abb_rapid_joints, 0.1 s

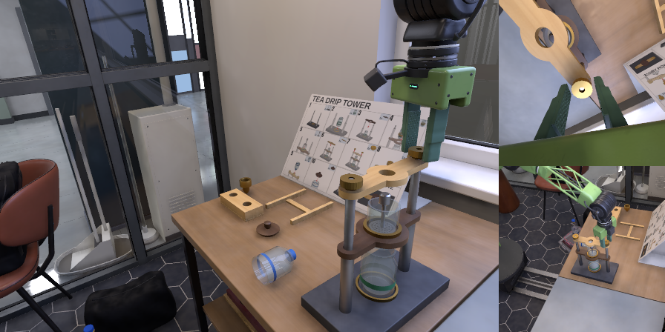R joints 11 61 54 0 65 10, 1104 -204 253, 0 0 -100, 37 93 0, 39. Torso joints 736. Base. Camera 625 -455 445, 49 79 -37, 83 -55 -8
MoveAbsJ [11.0,61.2,54.0,0.0,64.7,10.4], vmax, fine, tool0;
g_MoveTo 39.4;
Set_torso [736.1];
Set_base [0.0,0.0,0.0];

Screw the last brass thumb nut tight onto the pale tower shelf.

MoveAbsJ [11.1,61.2,54.0,0.0,64.7,-9.1], vmax, fine, tool0;
Set_base [0.1,0.0,0.0];
